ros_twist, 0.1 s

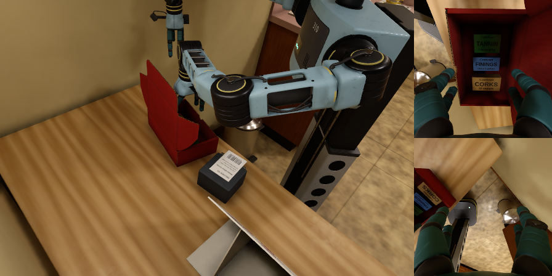R 517 -296 1018, -9 -2 -100, 3 -100 1, 112, tips 19 -66 131, 19 66 131, -19 67 131, -19 -66 131. L 451 -19 921, 0 0 -100, 84 55 0, 96, tips 19 56 131, 19 -56 131, -19 -56 131, -19 56 131. Base. Camera 422 749 1541, -6 -71 -70, -99 -3 11

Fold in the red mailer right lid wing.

right_twist: {linear: {x: 0.000, y: 0.000, z: 0.000}, angular: {x: 0.00, y: 0.00, z: 0.00}}
right_gripper: {position: 0.112}
right_thumb: {thumb_x: 0.000, thumb_y: 0.000, thumb_z: 0.000}
right_index: {index_x: 0.000, index_y: 0.000, index_z: 0.000}
right_middle: {middle_x: 0.000, middle_y: 0.000, middle_z: 0.000}
right_ring: {ring_x: 0.000, ring_y: 0.000, ring_z: 0.000}
left_twist: {linear: {x: -0.042, y: -0.016, z: 0.122}, angular: {x: 0.09, y: -0.26, z: -0.51}}
left_gripper: {position: 0.073}
left_thumb: {thumb_x: 0.000, thumb_y: -0.036, thumb_z: 0.000}
left_index: {index_x: 0.000, index_y: 0.035, index_z: 0.000}
left_middle: {middle_x: 0.000, middle_y: 0.035, middle_z: 0.000}
left_ring: {ring_x: 0.000, ring_y: -0.034, ring_z: 0.000}
cmd_vel: {linear: {x: 0.000, y: 0.000}, angular: {z: 0.00}}
